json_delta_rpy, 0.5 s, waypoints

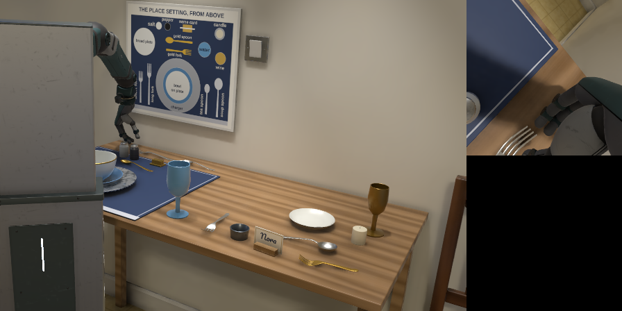R 672 -268 54, -29 -48 -83, 65 54 -54, 30, tips 15 24 124, 21 69 126, 4 70 125. Base. Camera -1247 -109 583, 92 -27 -29, -27 -96 6

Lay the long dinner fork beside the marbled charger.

{"arm": {"position": {"x": -0.4, "y": -0.2, "z": -31.1}, "rotation": {"roll": 0.1, "pitch": -0.4, "yaw": -0.1}, "thumb": {"thumb_x": 0.2, "thumb_y": -0.2, "thumb_z": 0.0}, "index": {"index_x": 0.0, "index_y": 0.2, "index_z": 0.0}, "middle": {"middle_x": 0.1, "middle_y": 0.2, "middle_z": 0.5}}, "base": {"forward": 0.1, "left": 0.0, "turn_left": 0.1}}
